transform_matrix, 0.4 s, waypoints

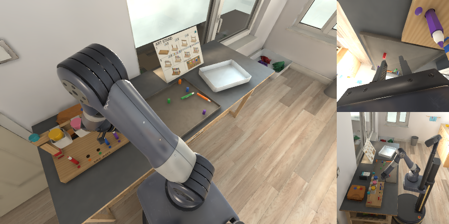R 426 76 133, 3 -60 -80, 83 46 -32, 36. Base. Camera 4 116 784, 51 -31 -80, -52 -86 0
matrix: -0.557 0.830 0.026 0.426 0.656 0.459 -0.599 0.076 -0.509 -0.317 -0.800 0.133; gripper: 0.036
base: 0.000 0.000 0.000

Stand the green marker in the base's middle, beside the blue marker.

matrix: -0.354 0.899 -0.259 0.457 0.908 0.263 -0.327 -0.062 -0.225 -0.351 -0.909 0.124
